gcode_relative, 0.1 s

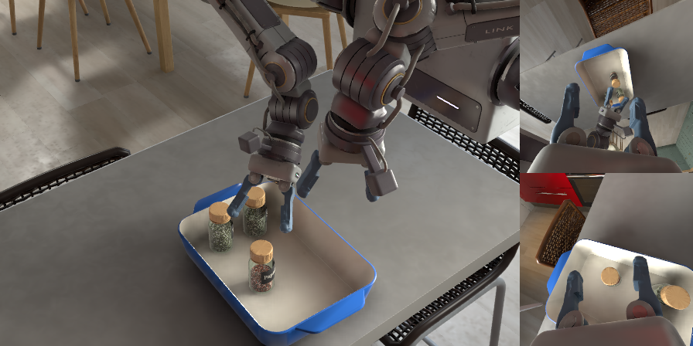R 380 -11 152, 65 35 -68, 47 -88 -1, 72. L 376 147 314, 2 -15 -99, 81 -58 11, 72. Camera 862 628 893, -47 -62 -63, -79 61 -1

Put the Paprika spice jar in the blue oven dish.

T1 G91 G1 X-0.5 Y-0.4 Z2.2
